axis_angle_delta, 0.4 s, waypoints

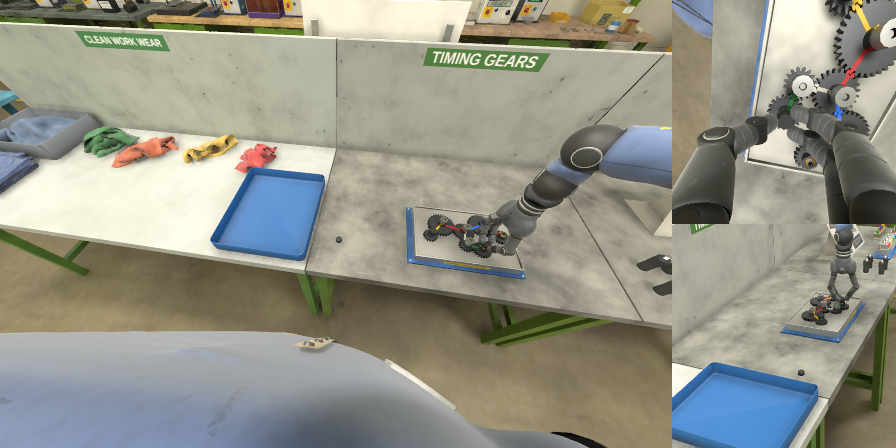R 655 -315 84, -1 1 -100, 93 37 -1, 13, tips 0 -19 176, 15 18 178, -15 15 178. Base. Camera 125 19 716, 55 21 -81, 35 -93 -1

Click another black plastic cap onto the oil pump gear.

position: 0.0 -0.1 -0.6; rotation: 0.63 -0.78 0.03 0.2; gripper: 0.0; thumb: 0.0 0.6 -0.2; index: 0.0 -0.5 -0.2; middle: 0.0 -0.5 -0.2
base: 0.0 0.0 0.0
